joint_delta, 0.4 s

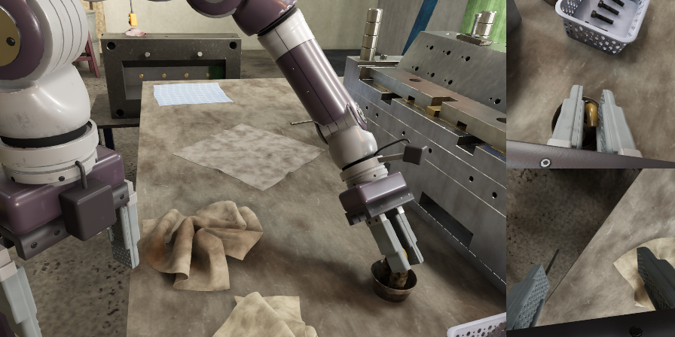R joints -30 23 30 88 0 39 30, 414 16 936, 0 0 -100, 0 100 0, 94. L joints 28 68 15 60 83 35 56, 650 360 831, 65 -30 -69, -43 -90 -1, 18. Torso joints 714. Camera 675 -127 1198, -45 76 -47, 85 52 4

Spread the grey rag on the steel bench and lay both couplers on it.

R499499500501500500501500 L523370511602454476514482
